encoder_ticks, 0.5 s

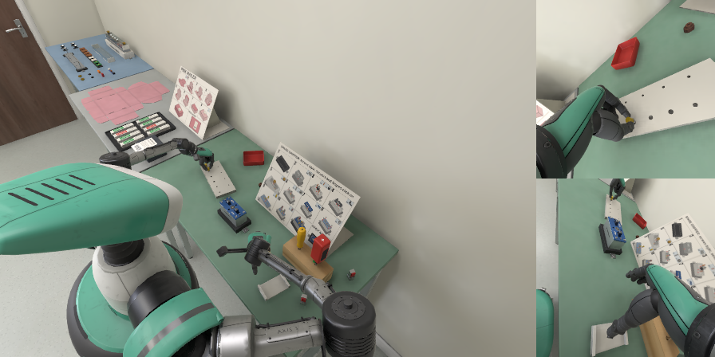R joints 99 38 -120 129 42 -43 62, 336 11 133, 1 0 -100, 62 78 1, 96, tips 15 -12 123, 21 106 124, 4 106 125, -13 107 122, -28 104 102. L joints 37 69 -49 56 98 -37 -28, 494 600 45, -1 1 -100, -100 -2 1, 0, tips 15 -35 124, 16 -57 125, 7 -44 71, -10 -40 63, -21 -40 56. Torso joints 370. Base. Camera 26 -442 1036, 45 55 -70, 77 -64 -1
3171,2482,688,3519,2531,1558,2753,96,15,-12,123,21,106,124,4,106,125,-13,107,122,-28,104,102,2464,2829,1496,2682,3163,1630,1730,0,15,-35,124,16,-57,125,7,-44,71,-10,-40,63,-21,-40,56,370,0,0,2048

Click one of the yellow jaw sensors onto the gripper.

3171,2482,688,3518,2532,1559,2753,96,15,-12,123,21,106,124,4,106,125,-13,107,122,-28,104,102,2447,2940,1544,2878,3239,1529,1633,0,16,-47,122,17,-46,122,7,-44,65,-10,-41,58,-21,-41,52,370,0,0,2048
